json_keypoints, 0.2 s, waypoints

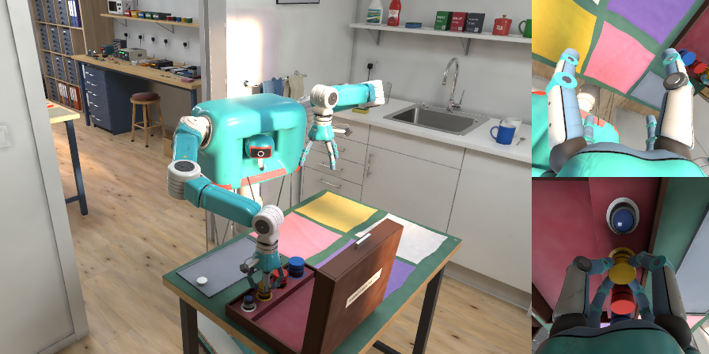R 575 -322 67, -1 0 -100, -84 54 1, 30, tips 0 -20 122, 23 0 122, 0 24 122, -20 0 122. L 390 26 318, 0 0 -100, 100 -9 0, 126, tips 0 73 123, 73 0 123, 0 -73 123, -73 0 123. Base. Camera 1367 -912 847, -74 54 -41, 58 81 2
{"right": {"points": [576.0, -321.1, 187.1, 595.7, -335.1, 66.9, 553.4, -308.2, 67.3], "thumb": [0.0, -19.7, 121.8], "index": [23.1, 0.0, 121.7], "middle": [0.0, 23.8, 122.0], "ring": [-20.5, 0.0, 121.7]}, "left": {"points": [390.2, 26.0, 438.5, 462.6, 19.4, 318.2, 317.0, 31.9, 318.7], "thumb": [0.0, 72.7, 123.1], "index": [72.8, 0.0, 123.1], "middle": [0.0, -72.8, 123.1], "ring": [-72.8, 0.0, 123.1]}, "base": [0.0, 0.0, 0.000]}

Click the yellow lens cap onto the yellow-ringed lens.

{"right": {"points": [575.0, -321.5, 192.6, 588.6, -331.6, 72.5, 558.7, -312.6, 72.7], "thumb": [0.0, 3.7, 108.1], "index": [-10.8, 1.0, 100.3], "middle": [1.0, -10.7, 100.4], "ring": [12.0, 1.0, 100.2]}, "left": {"points": [390.3, 25.9, 438.6, 462.7, 19.4, 318.4, 317.1, 31.8, 318.8]}, "base": [0.0, 0.0, 0.001]}
